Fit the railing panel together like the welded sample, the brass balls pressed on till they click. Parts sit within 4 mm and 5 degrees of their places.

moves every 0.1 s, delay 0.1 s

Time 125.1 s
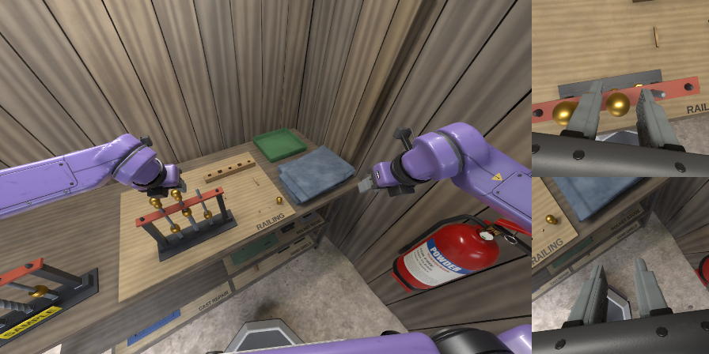C546 R571597331497590542600500508032e632573254 L432603338493590543599500516040e376550256 E495546

L524497542500508500500
L540517538500508500500
L552526530501508500500
L559530521501508499500
L562531516501508499500
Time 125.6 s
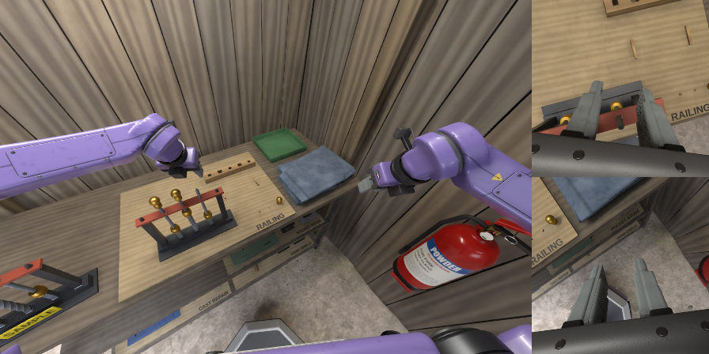C546 R571597331497591542600500508032e632573253 L445604352497590543600501506040e386545268 E495546

L562532514501508499500
L563532515501508499500
L563532515501507499500
L563532515501507499500
L563532514501508500500
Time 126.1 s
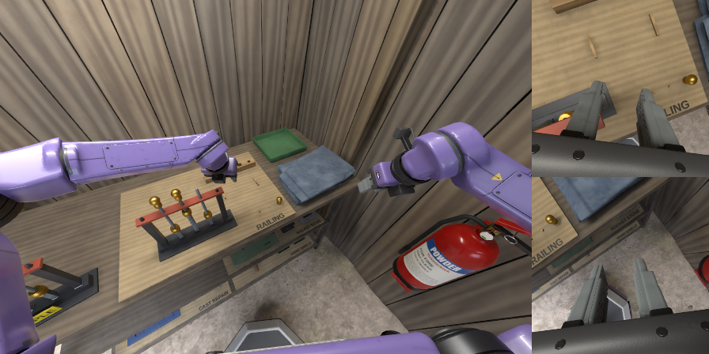C546 R571597331497590542600500508032e632573254 L470616359502590544600500496040e401547285 E495546

L563532514501508500500
L563532513501508499500
L563533514500507499500
L562535514500508499500
L559538513501508500500
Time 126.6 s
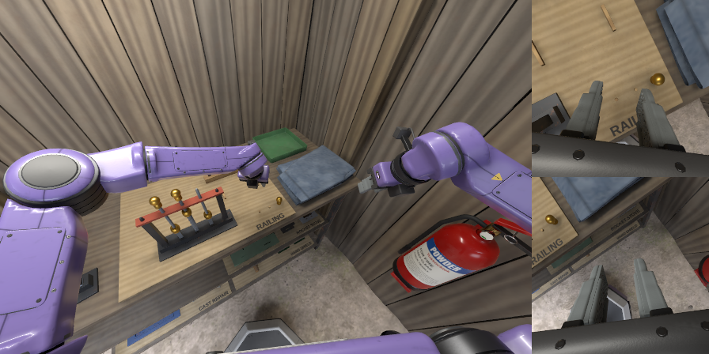C546 R571597331497590542600500508032e632573254 L495629365506590543599500485040e421554297 E495546

L553544511501508500500
L545549509501508499500
L531549506501507499500
L518544504501506499500
L508531502
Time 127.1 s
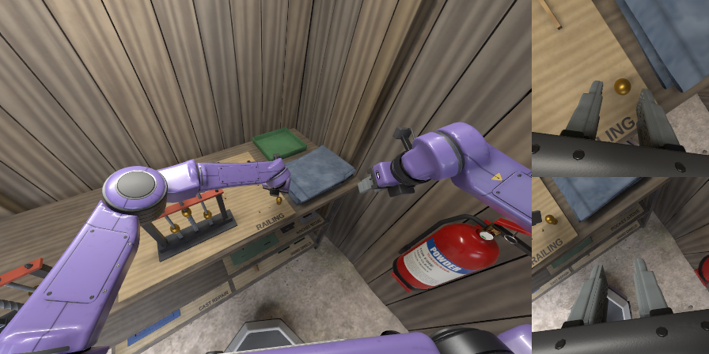C546 R571597331497590542600500508032e632573254 L514647369511590543597500475040e440568303 E495546

L503517500
hold
hold
hold
hold
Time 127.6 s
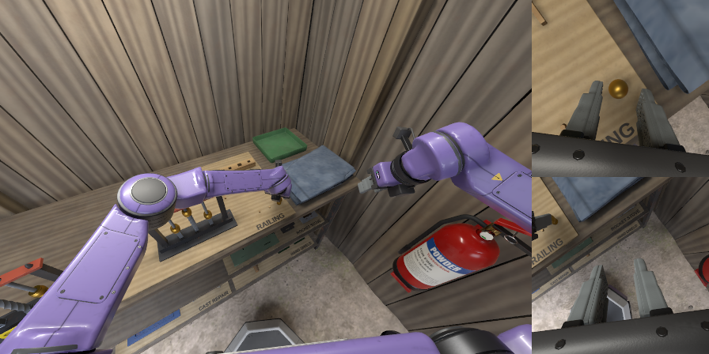C546 R571597331497590542600500508032e632573254 L515653369512589543596500472040e442574303 E495546

L500511502
L501521504500501500500
L501531506
L502534507
L501532506
L501526504
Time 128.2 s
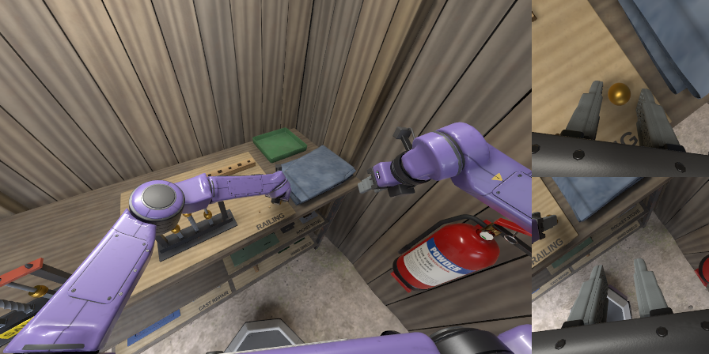C546 R571597331497590542600500508032e632573254 L515661371513589543596500472040e445580303 E495546

L501516503
hold
hold
L500501500500500500460
hold
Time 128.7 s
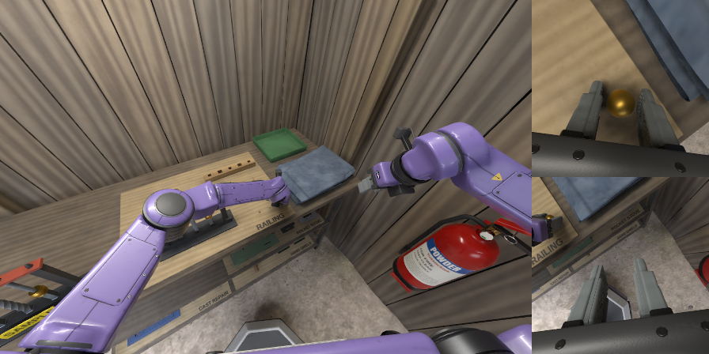C546 R571597331497590542600500508032e632573254 L516668372513589543596500472040e448585302 E495546

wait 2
L500498499
L500485499
L500469500500499500500
L499450500500498500500
L497438499500496500500
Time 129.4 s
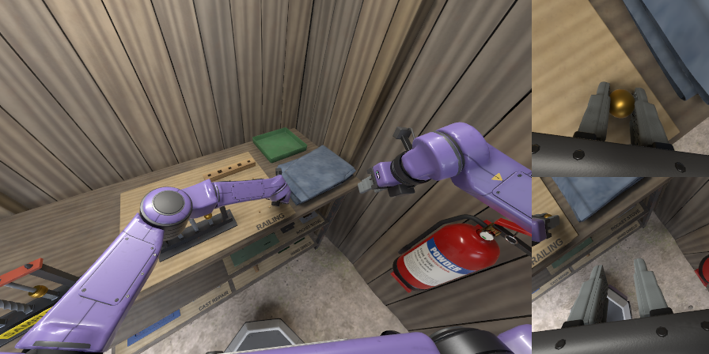C546 R571597331497591542600500508032e632573253 L516664372513589543596500472026e447582302 E495546

L490432497500495500500
L483432495500494500500
L470438491500492500500
L458445487499491500500
L447454484499490500500
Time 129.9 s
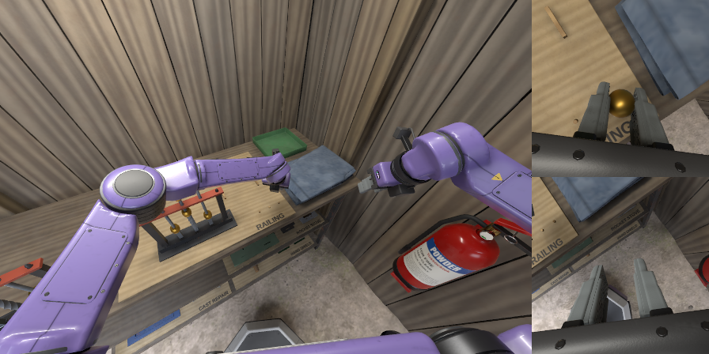C546 R571597331497590542600500508032e632573254 L511639371510589544598500479026e439566302 E495546

L440462482499490501500
L436468481500489501500
L435471480500489501500
L434472479499489500500
L434473479499489500500
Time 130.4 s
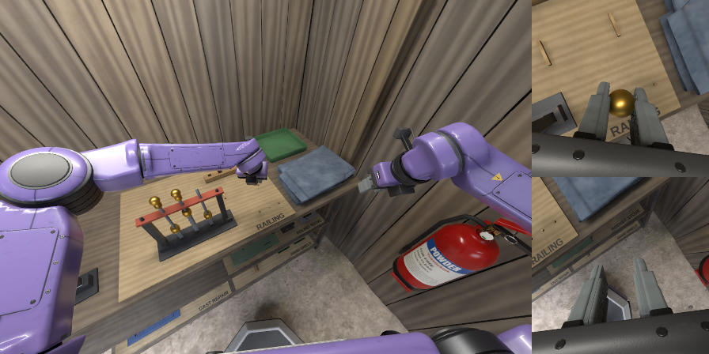C546 R571597331497590542600500508032e632573254 L488623364503589545600500493026e418552296 E495546

L434473479499489500500
L434473479499489501500
L434473479499489501500
L436474480499489501500
L442477482499490500500
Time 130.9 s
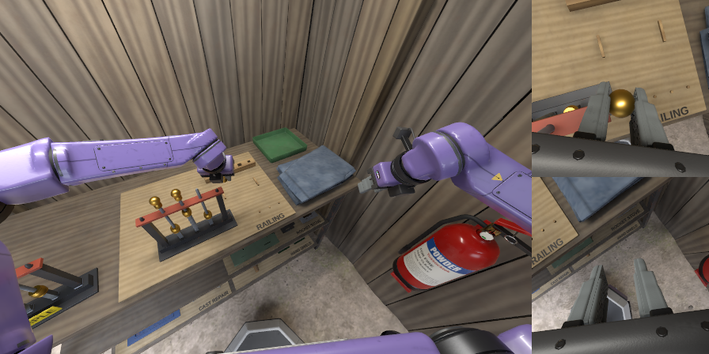C546 R571597331497590542600500508032e632573254 L462611356497589545600500508026e398546282 E495546

L453481485500492500500
L469488490
L484494495500497501500
L494498498
hold
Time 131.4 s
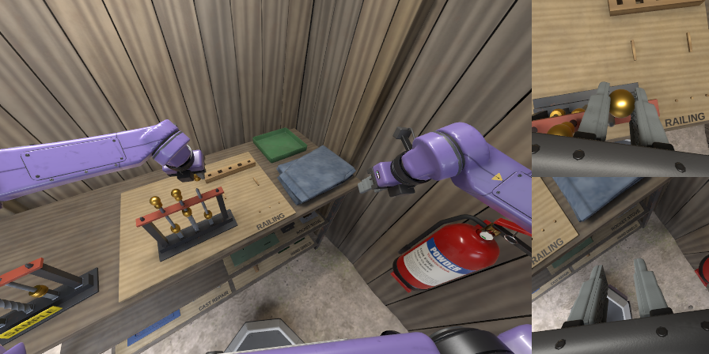C546 R572597331497590542600500508032e632573254 L445604351492589544598500517026e387545271 E495546

hold
hold
hold
L499500500
hold
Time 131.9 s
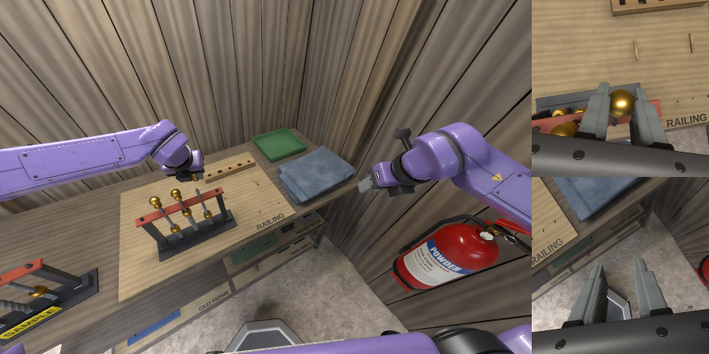C546 R571597331497590542600500508032e632573254 L444604351491589544598500518026e387544270 E495546

L499500501
hold
hold
hold
L503501487500500499500
L505502476
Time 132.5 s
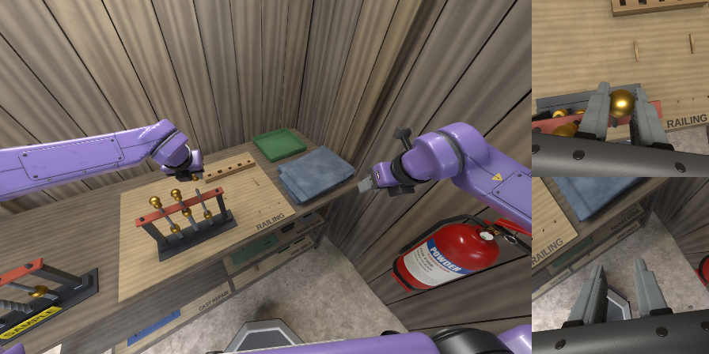C546 R571597331497590542600500508032e632573254 L444604351492589544598500518026e387545270 E495546

L506504474
L504506480
L502509489
L501511496499500500500
L501514499
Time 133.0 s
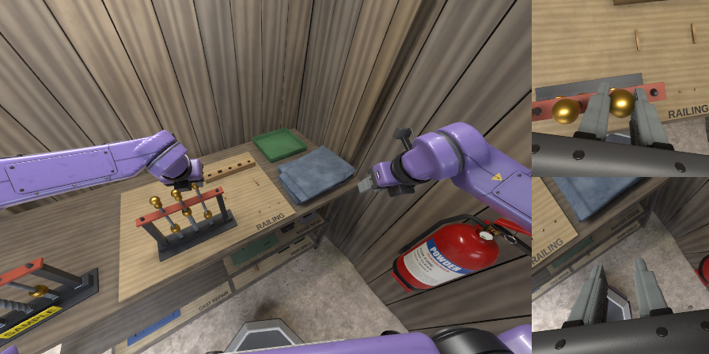C546 R571597331497590543600500508032e632573254 L445606343492589544598500518026e384545268 E495546

L500514500
L500511499
hold
hold
hold
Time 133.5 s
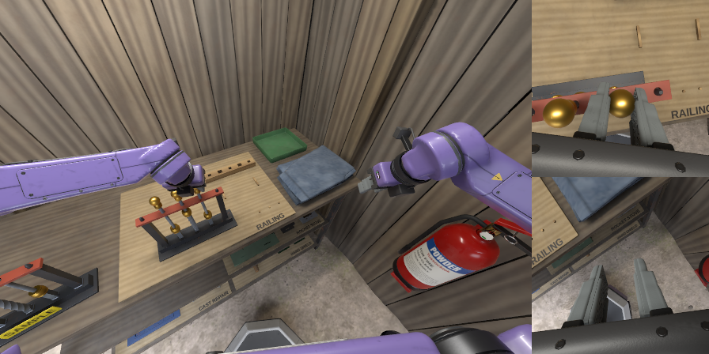C546 R571597331497590542600500508032e632573254 L445610343492589544598500518026e384546268 E495546

hold
L499506501
L499510501
L499514501
L499517501
L498520502
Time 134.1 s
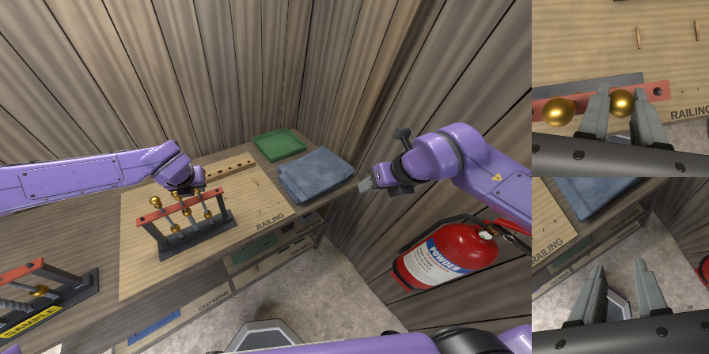C546 R571597331497590543600500508032e632573255 L445611344492589545598499518026e384547269 E495546

L497523503
hold
hold
hold
hold
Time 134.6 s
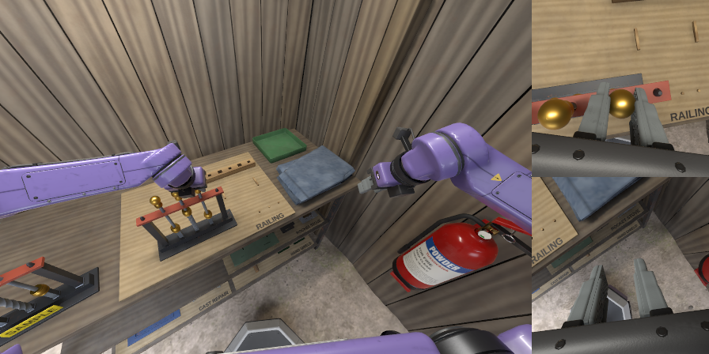C546 R571597332496590543600500508032e631573255 L445612345493588547598499518026e383547270 E495546

hold
L497514500
L498508499
L498504498
L498499498
L498495498
L499492499
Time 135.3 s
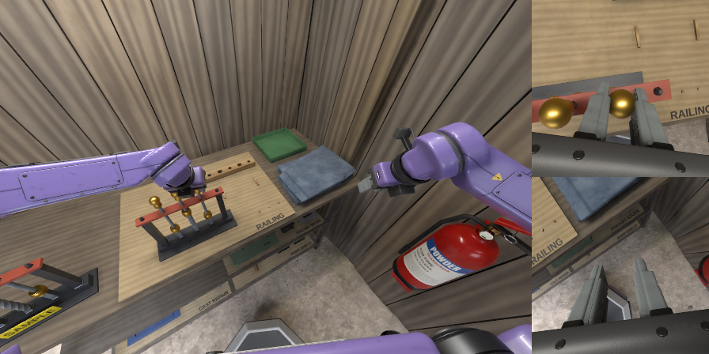C546 R571597331497590542600500508032e632573254 L445611343493589545598499518026e383547268 E495546

hold
L500494499
hold
hold
hold
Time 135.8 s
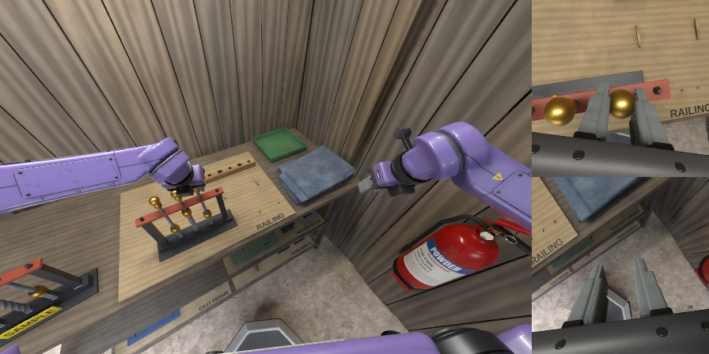C546 R571597331497590542600500508032e632573254 L445610343493590544598499518026e384546268 E495546

L500501499
L500504499
L500505499
L500505499500500501514
hold
hold
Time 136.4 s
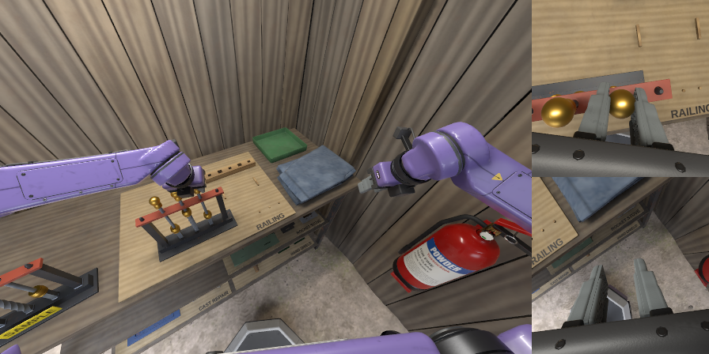C546 R571597331497590542600500508032e632573254 L445611343493590544598499518026e384547268 E495546

hold
L500499500
L500489500
L500478499500500500511
L501467494
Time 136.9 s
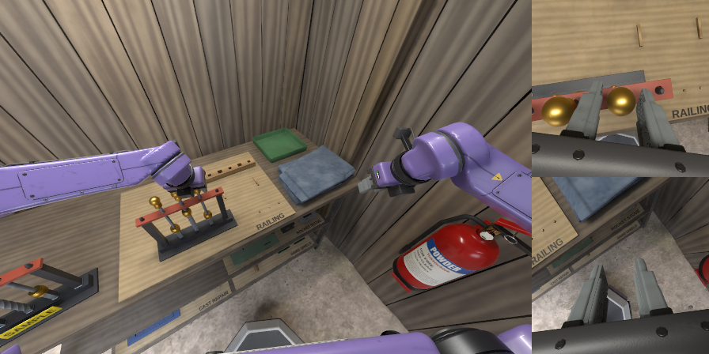C546 R571597331497590542600500508032e632573254 L445611342492590544598500518040e384546268 E495546

L502463487500500500528
L505464473
L507469460500500500516
L508477457
L507484462
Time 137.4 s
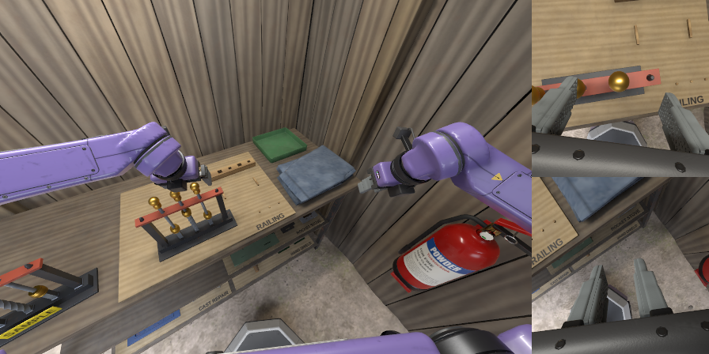C546 R571597331497591542600500508032e632573254 L447597335492589544598500518094e383542262 E495546

L504491475
L502496487
hold
hold
hold
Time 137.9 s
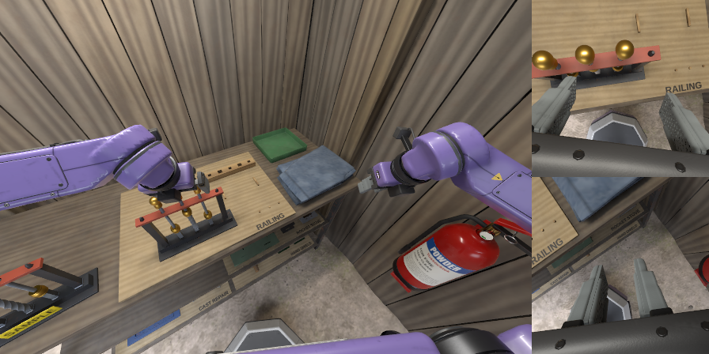C546 R571597331497590542600500508032e632573254 L448593325492589544598500518094e381541257 E495546

hold
hold
hold
L501500500
hold
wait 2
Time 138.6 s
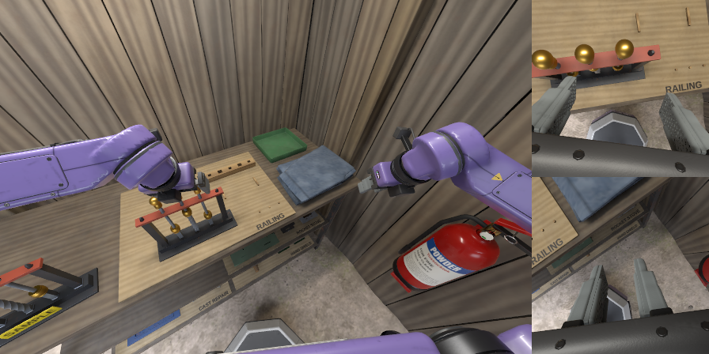C546 R571597331497590542600500508032e632573254 L449593325492589544598500518094e381541257 E495546

hold
hold
hold
hold
hold
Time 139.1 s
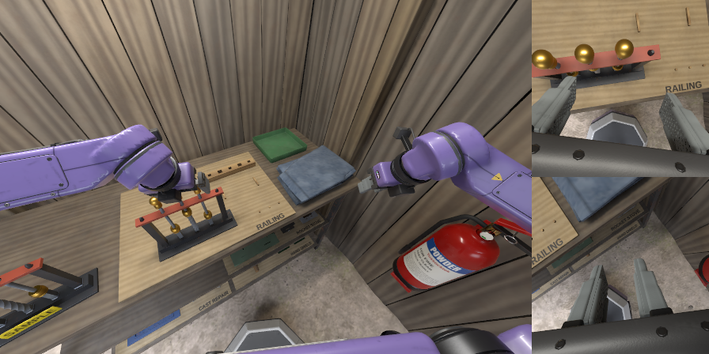C546 R571597331497590542600500508032e632573254 L449593325492589544598500518094e381541258 E495546

hold
hold
hold
hold
hold
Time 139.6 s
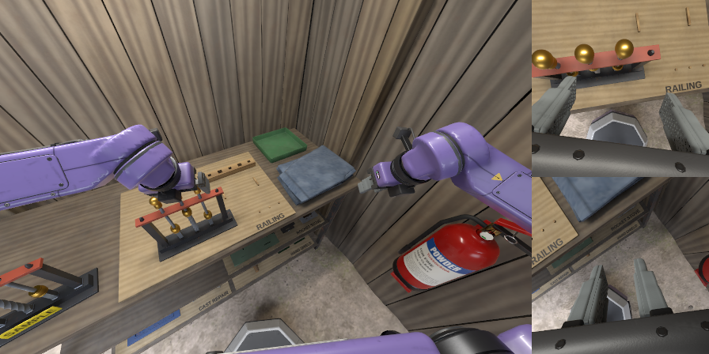C546 R571597331497590542600500508032e632573254 L449593325492589544598500518094e381541258 E495546

done
